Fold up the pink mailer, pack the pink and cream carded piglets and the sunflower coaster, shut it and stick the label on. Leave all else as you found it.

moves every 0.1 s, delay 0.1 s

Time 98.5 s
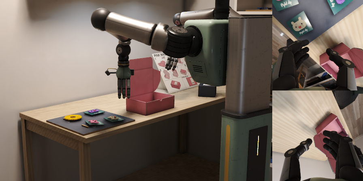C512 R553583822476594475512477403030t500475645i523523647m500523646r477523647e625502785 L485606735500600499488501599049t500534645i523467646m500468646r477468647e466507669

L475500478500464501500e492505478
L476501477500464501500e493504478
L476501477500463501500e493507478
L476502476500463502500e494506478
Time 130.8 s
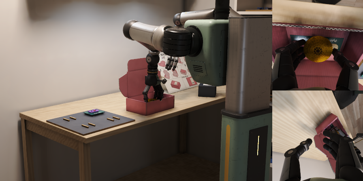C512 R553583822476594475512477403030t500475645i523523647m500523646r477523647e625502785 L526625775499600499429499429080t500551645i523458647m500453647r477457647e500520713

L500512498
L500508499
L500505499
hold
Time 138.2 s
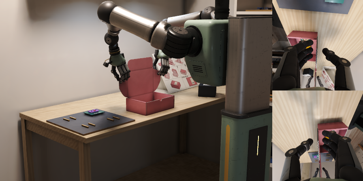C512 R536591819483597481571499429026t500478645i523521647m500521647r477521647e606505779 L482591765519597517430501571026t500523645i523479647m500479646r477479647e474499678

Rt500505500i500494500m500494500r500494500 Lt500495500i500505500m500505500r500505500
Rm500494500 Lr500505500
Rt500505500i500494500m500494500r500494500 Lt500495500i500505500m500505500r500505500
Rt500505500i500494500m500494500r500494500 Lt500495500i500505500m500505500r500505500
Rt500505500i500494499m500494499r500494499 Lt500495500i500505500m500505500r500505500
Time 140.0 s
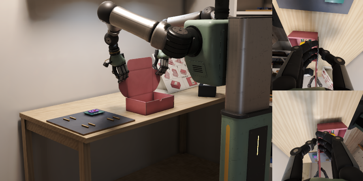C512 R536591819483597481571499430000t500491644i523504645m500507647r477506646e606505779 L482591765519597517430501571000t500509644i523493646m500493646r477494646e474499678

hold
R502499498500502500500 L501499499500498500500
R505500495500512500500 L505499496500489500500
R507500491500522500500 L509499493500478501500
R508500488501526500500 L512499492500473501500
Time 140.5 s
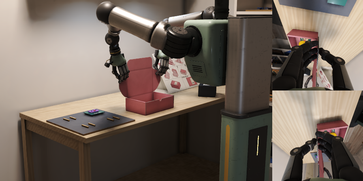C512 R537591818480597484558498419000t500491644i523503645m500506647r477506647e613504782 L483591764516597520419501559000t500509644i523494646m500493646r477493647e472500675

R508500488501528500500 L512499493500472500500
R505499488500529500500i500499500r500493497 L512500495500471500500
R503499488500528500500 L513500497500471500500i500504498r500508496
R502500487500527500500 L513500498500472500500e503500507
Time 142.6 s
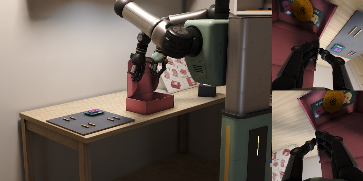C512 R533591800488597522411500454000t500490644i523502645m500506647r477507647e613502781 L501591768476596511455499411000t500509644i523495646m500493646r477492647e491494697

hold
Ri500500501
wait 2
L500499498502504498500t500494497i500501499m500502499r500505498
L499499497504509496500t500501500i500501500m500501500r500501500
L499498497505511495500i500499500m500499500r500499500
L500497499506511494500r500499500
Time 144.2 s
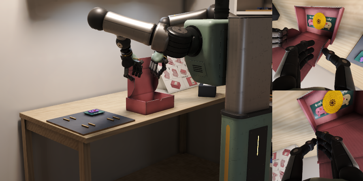C512 R533591800488597522411500454000t500490644i523503646m500506647r477505646e613502781 L500587766526584548438553442027t500525645i523481646m500480646r477480646e463507660

L482495487528503464500t500516498i500490500m500491500r500490500e489557445
L483495487527503465500t500508500m500494500r500494500e496551465
L486495490523502467500t500498501e501549485
L489499496503497466500t500493502e502537497
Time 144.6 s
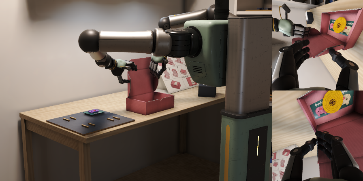C512 R533591800489597522411500454000t500490644i523503646m500506647r477505646e613502781 L494584763560537571473593474057t500543643i523468647m500469647r477468646e458530637

L491505503480494462500t500492501e502525507
L492504509468493460500t500494501e502518511
L492505510465493460500t500495501e502515512
L491507509465492460500e502514513
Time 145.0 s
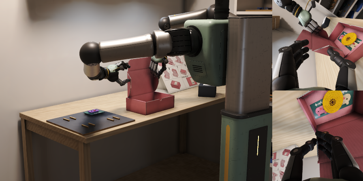C512 R533591800488597522411500454000t500490644i523503646m500506647r477506647e613502781 L488585764566515573534582453051t500536645i523467647m500467647r477467647e459542638

L491508509466493462500e503516512
L496507508473500468500t500499500e504518519
L502509507481507474500t500501500
L505510507486511477500
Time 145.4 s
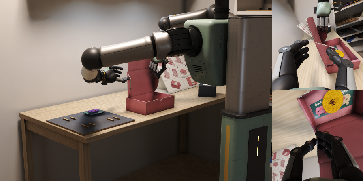C512 R533591800488597522411500454000t500490644i523503646m500506647r477506647e613502781 L485588767569512572565532432048t500533645i523467647m500467647r477467647e460547642

L505510506487511478500t500502499
L504506503491507486500
L503501501
L502498500500500499500
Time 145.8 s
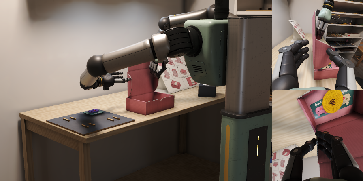C512 R533591801488597522411500454000t500490644i523503646m500506647r477506646e613502781 L486592769580501560560499420049t500534645i523467647m500467647r477467647e463556653

Lt500501500
hold
hold
Ri500497498m500492496r500494497
L503499500
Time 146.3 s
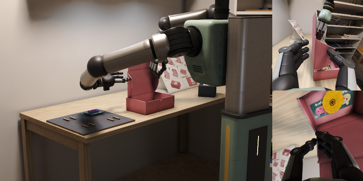C512 R533591800488597522411500454000t500490644i523503646m500506647r477506646e613502781 L486592769580500560560499420050t500535644i523467647m500467647r477467647e463556654

Lt500501501
L503499500
hold
hold
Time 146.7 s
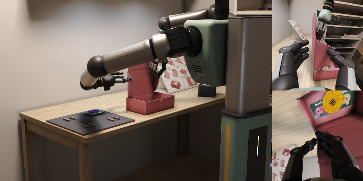C512 R533591800488597522411500454000t500490644i523503645m500506646r477505646e613502781 L487592769580500560560499420050t500535645i523467647m500467647r477467647e464556654

L502499501m500501500
L507499504500502501500t500496500i500504500m500504500r500504500
L512499509500503501500t500495500i500505500m500505500r500505500
L515500512500503500500t500494500i500505500m500505500r500505500
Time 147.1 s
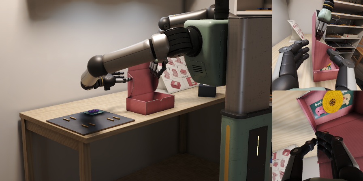C512 R533591800488597522411500454000t500490644i523503645m500506646r477505646e613502781 L488592771581501558558499419048t500535645i523469647m500469647r477469647e464556655

L515500513500503500500t500494500i500505500m500506500r500505500
L513499511500503501500t500494500i500505500m500506500r500505500
L512499509500503501500t500494500i500505500m500506500r500505500
L513499508500503500500t500494500i500505500m500506500r500505500
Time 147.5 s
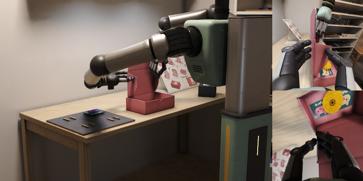C512 R533591801489597522411500454000t500490644i523504645m500506646r477505646e613502781 L493592776584501554554499416035t500529645i523475647m500476647r477475647e465556662

L513499507500503500500t500500499i500505500m500506500r500505500
Rr500498499 L509499505t500502500i500505500m500506500r500505500
Li500505500m500500499r500505500
L502498502i500505500m500499500r500505500
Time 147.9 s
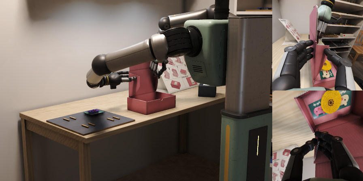C512 R534591801489597522411500454000t500491644i523501644m500507647r477502645e613502781 L497592778586501551551499414028t500527645i523480647m500482647r477480647e467556667

Ri500500501m500490495 L501498502i500505500r500505500
L501499503i500505500r500505500
L500499503i500505500r500502500
Lt500493498i500502499m500504499r500502499
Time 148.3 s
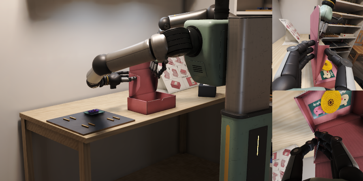C512 R533591801489597522411500454000t500491644i523501645m500507646r477502645e613502781 L496592779586501551551499414031t500529645i523485647m500480647r477486647e467556668

Rr500501500 L501499501t500492498i500500499
L501499501
Li500501500r500502500
Ri500501500r500497499 Lt500495499r500502499
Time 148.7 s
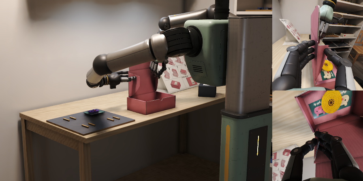C512 R533591801489597522411500454000t500491644i523501645m500507646r477503645e613502781 L496592780586501551551499414025t500526644i523485646m500483646r477486646e468557669

Li500503499r500503499
Li500503499m500501500
hold
Lt500494498i500503499r500503499
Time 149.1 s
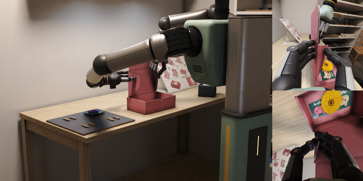C512 R533591801488597522411500454000t500491644i523501645m500507646r477502645e613502781 L496592780586501552552499414024t500526644i523485646m500484646r477486646e468557669

Lm500502499r500504499
Lt500493498i500504499
Lt500492498r500505499
Li500505499m500502500
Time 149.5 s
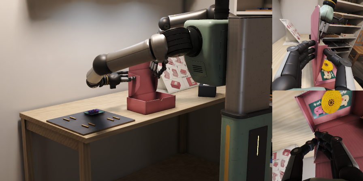C512 R533591800488597522411500454000t500491644i523501645m500507646r477502645e613502781 L496592780586501552552499414021t500524644i523486646m500485645r477487646e468557669

Lt500492498i500505499m500503500r500505499
Lt500491498i500506498m500503499r500506498
Lt500490497i500506498m500503499r500507498
Lt500490497i500507498m500504499r500507498
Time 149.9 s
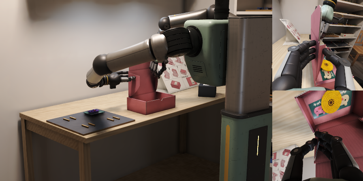C512 R533591800488597522411500454000t500491644i523501645m500507646r477502645e613502781 L496592780586501552552499414015t500521644i523489645m500488645r477489645e468557669

Lt500490497i500507498m500504499r500507498
Lt500490497i500507498m500504499r500507498
Lt500489496i500507498m500504499r500507498
Lt500489496m500504499r500507498
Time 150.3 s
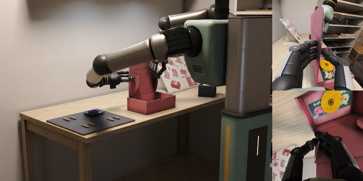C512 R533591800488597522411500454000t500491644i523501645m500507647r477503645e613502781 L496592780586501552552499414007t500516643i523493644m500492644r477493645e468557669

Rt500509496r500496498 Lt500489496i500507498m500504499r500507498
Lt500489496i500507498m500504499r500507498
Lt500488496m500504499r500508498
Lt500487495i500508498m500505499
Lt500486494m500506498r500509497
Lt500484493i500510497m500507498r500510496
Ri500502501r500495498 L502499498t500483492i500510496m500507497
Lt500482492i500510496m500508497r500511496
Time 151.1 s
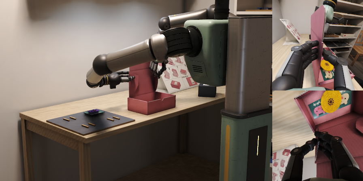C512 R533591800488597522411500454000t500491644i523501645m500507646r477503645e613502781 L496592780586501552552499414002t500515644i523495645m500495644r477496645e468557668

Lt500481491i500511496
hold
R502500499501500501500 L502499499501501501500t500479490i500511495m500509496r500512495
R505502496504500504500 L505498496504501504500
R509504493507500507500 L508499493507500507500t500478488i500512494m500510495r500512494
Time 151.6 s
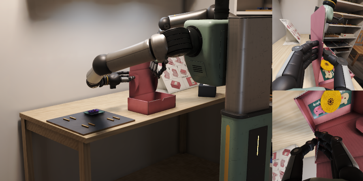C512 R533591800488597523411500454000t500491644i523501645m500507646r477503645e614502781 L496592780586501551551500414002t500515644i523495646m500496644r477496646e468556668

R512507490510500510500 L511499490510500509500
R512509489511500511500 L512500488511500511500t500476487r500512494
R513511488512501512500 L513501487512500512500t500475487i500513494m500511494
R513513488513501513500 L513503487513500513500
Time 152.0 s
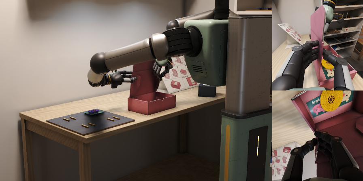C512 R538594796473589537412493453000t500491644i523501644m500507646r477503645e625504785 L500592775585506552550521416001t500515644i523495646m500496644r477497645e464552661

R512515489513500513500i500504502m500489496r500494497 L513504487513501513500t500474486m500512494r500513494
R511516489513500513500e505514505 L512505488513501513500t500474485i500514493m500512493r500513493
R510516491512500512500 L511506489513500512500
R509516492511500511500 L510506490512500511500t500472484i500515493m500513493r500514493
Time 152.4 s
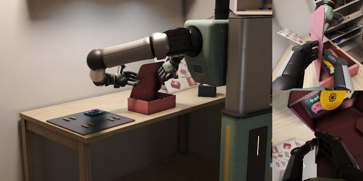C512 R542599792458573553414485451000t500491644i523501645m500507647r477503645e628510788 L505595770583512554543546422001t500515644i523495646m500496644r477497645e462549656

R508514493510500510500 L509506491510501510500
R506512494509500508500 L507505493508501508500
R504507497505500505500 L504502496504500505500
hold
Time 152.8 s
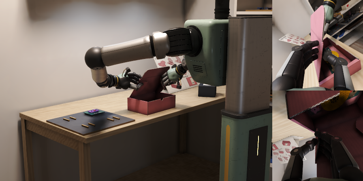C512 R544604790449559562416481449000t500491644i523501645m500507647r477503645e628516789 L509598767582516555536561430001t500515644i523496646m500496644r477497645e461547653

Lm500514492
hold
Rm500489495r500493496
hold
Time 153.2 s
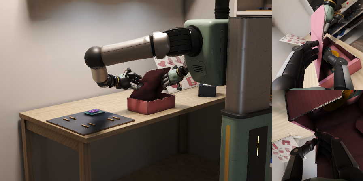C512 R545604790448559562417480449000t500491644i523501645m500507647r477503645e628517789 L509598767581516556536562430001t500515644i523496646m500496644r477497645e461547653

hold
hold
R501499499t500506497i500503501m500492496r500495497
R502498497t500502499i500501500m500498499r500499499
R506494492t500499500m500501500r500501500
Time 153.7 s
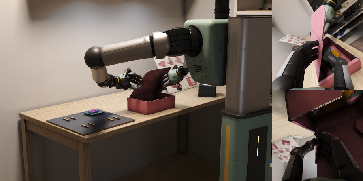C512 R545604790448559562416480449000t500491644i523501645m500507647r477503645e628517789 L509598767581516556536562430001t500515644i523496646m500496644r477497645e461547653

R511488486e493495498 L501499499
R514483482t500499500i500502501m500501500r500501500e488490496
R516481482t500499500r500501500e483482493
R518485493t500497499i500504500m500503500r500503500e502484497 Lm500515491r500513493
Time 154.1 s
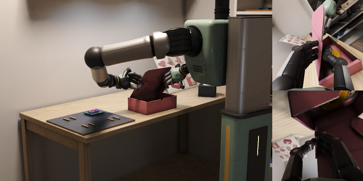C512 R549600785448559562417480449002t500489645i523502645m500509647r477504645e626514788 L509597767582516555536561430001t500515644i523495645m500496644r477497645e461547653

R521490508t500493500i500511501m500507500r500509501
R525491522499499499500t500490500i500515501m500510500r500513501
R527489528498497498500t500487501i500517502m500512500r500515502
R526486530498495497500t500487501i500515501m500512500r500514501
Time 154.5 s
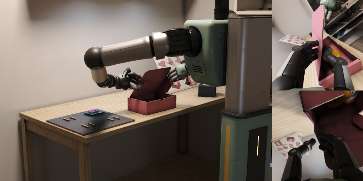C512 R557596787448560562416481449013t500484644i523511646m500514647r477512646e639511789 L508597767582516555536561430001t500515644i523496646m500496644r477497645e461547653

R514481524495486492500t500487501i500514501m500512500r500514501e572496485 L502501498502500502500
R501475518492476486500t500487500i500513500m500512500r500513500e549487483 L502502496503500504500
R492473511490471483500t500492500m500508500 L503503495505501506500
R489475508490470481500 L504505495506501507500
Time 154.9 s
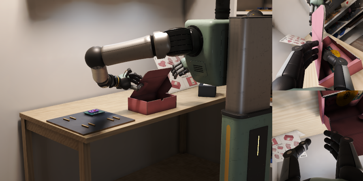C512 R562587799445572542430488430044t500468645i523530647m500530647r477530647e672507783 L509598766581517556533565431001t500515644i523495646m500496644r477497645e461546653

R487477506490471481500 L504505496505501507500
R486477503491470481500 L503504496504501507500
R483479498493469482500e452471501 L502503497502501505500
R480481493495469483500e442470498 L501501498m500516490
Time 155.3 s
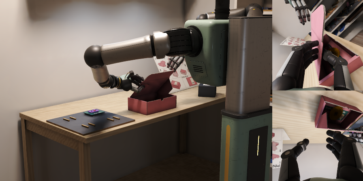C512 R557577800457590509464492407049t500466645i523533647m500533647r477533647e659496783 L511600765581521556526572436001t500515644i523495645m500496644r477497645e460545652

R475485486498468484500e435472494
R470489478501467486500e433476489
R467492472504467488500e432478483
R466494469506467489500
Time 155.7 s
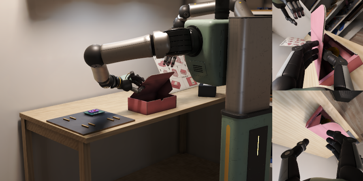C512 R547572795476597493504494400049t500466645i523533647m500533647r477533647e638487780 L511600765581521555525572436000t500515644i523496645m500497644r477497645e460545652

R464501466506467490500
R462508463506467491500
R461519459507470492500
R463526459507474494500
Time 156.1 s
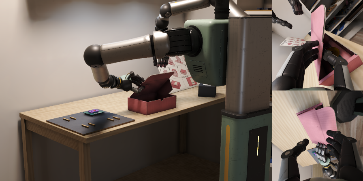C512 R530574778496600495556498417049t500466645i523533647m500533647r477533647e603482765 L511600764581521555525572436000t500515644i523496645m500497644r477497645e460545652

R477520473504484497500
R493507491
hold
R504499501500500501500
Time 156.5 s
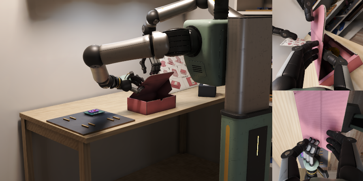C512 R521581769501600500571499429049t500466645i523533647m500533647r477533647e595484760 L510600764581521555526572436000t500515644i523496645m500497644r477497645e460544652

hold
hold
Lt500473485i500514494m500517490r500513494
hold
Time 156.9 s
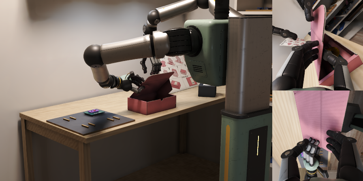C512 R522581769501600500571499430049t500466645i523533647m500533647r477533647e595484760 L511600764581521555525572436000t500515644i523496645m500497644r477497645e460544652

hold
R502498501
hold
hold
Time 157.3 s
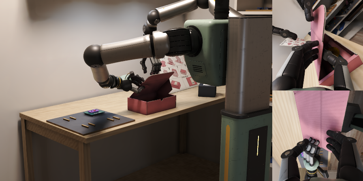C512 R522580769501600500571499430049t500466645i523533647m500533647r477533647e595483760 L511600764581521555525572436000t500515644i523496646m500497644r477497646e460544652

hold
R506507492500502500500 L502501499501500503500
R511514485500503500500e504503505 L503502498502501504500m500517489
R514519484502502502500 L503502498502501504500
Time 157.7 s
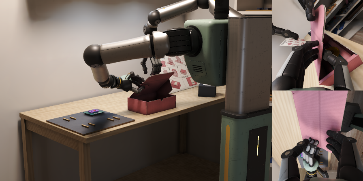C512 R523583767501600500570499428049t500466645i523533647m500533647r477533647e595484761 L511601764580522555524573436000t500515644i523496646m500497644r477497646e460544652

R514522486503501503500 L503501499502501504500
R512525489506500505500 L502499499
R508526493509500508500 L501498499501500503500t500472484i500510495r500515492
R504525497511500510500m500502500 L501497499501500503500i500506497r500517491
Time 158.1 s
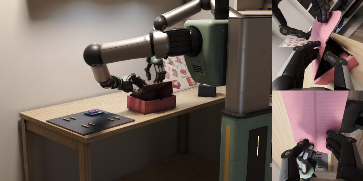C512 R527592762495600506569508428049t500466645i523533647m500532646r477531646e599485765 L512603763580524555520576438000t500516644i523500644m500498643r477494647e460544652

R501524501511500510500r500502501 L501497499501501502500
R498520505512500510500
R495515507512500510500r500502501
R496509505508500507500
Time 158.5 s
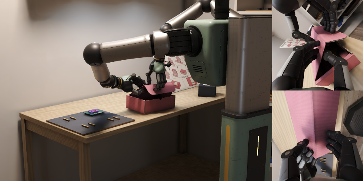C512 R526601764479595524565532431050t500466645i523533646m500533646r477534647e599489767 L512602763579525555517577439000t500515644i523498645m500498643r477495646e460543652

Rr500501500
R500501501501500502500 Li500509496
Rm500500501
hold
